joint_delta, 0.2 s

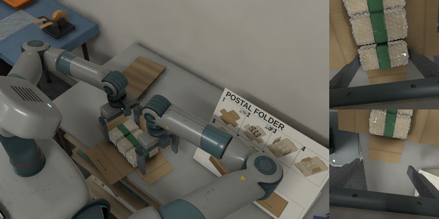R joints 81 16 -85 122 -96 97 -160, 435 6 96, 0 0 -100, 100 -8 0, 128. L joints 67 52 -80 129 74 -92 -20, 456 241 22, 0 0 -100, -100 9 0, 128. Torso joints 630. Base. Camera -34 -534 1167, 45 49 -75, 73 -69 -1

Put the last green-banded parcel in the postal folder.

R462481464474442477495500 L499566511491514520429500 B500500500
